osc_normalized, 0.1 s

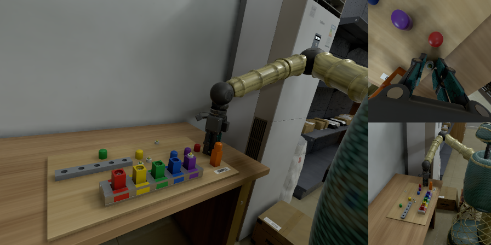R 582 -119 35, 0 0 -100, 32 -95 0, 25. Camera 162 448 355, 69 -65 -30, -65 -75 13

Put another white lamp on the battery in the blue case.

[-0.002, 0.001, -0.001, 0.000, 0.000, 0.000, 0.87]
